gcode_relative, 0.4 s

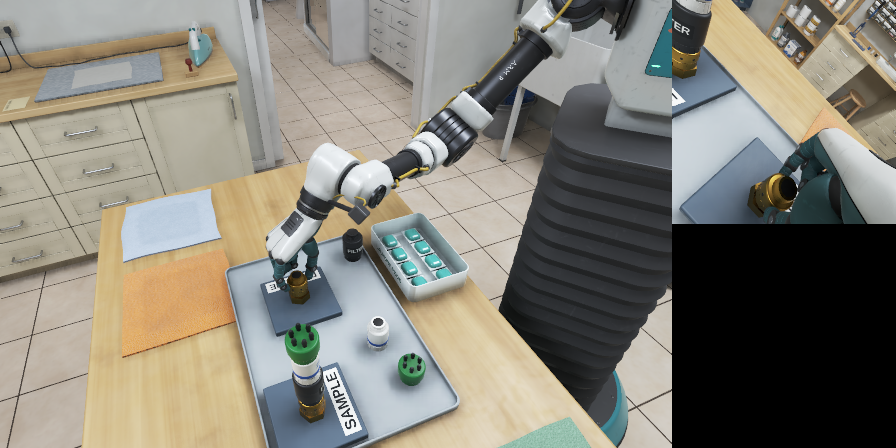R 548 -488 71, 0 1 -100, 91 -42 0, 19, tips 15 23 124, 16 70 125, 7 43 67, -10 40 59, -21 40 54. Base. Camera 970 -123 656, -65 -42 -64, -51 86 -5

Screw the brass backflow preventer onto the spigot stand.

G91 G1 X0.3 Y0.0 Z-0.1 A-0.3 B0.2 C-48.6 S4.2
M100 (middle) 0.0 0.0 -1.7
M100 (ring) 0.1 0.9 -1.6
M100 (little) -0.4 0.9 -1.4
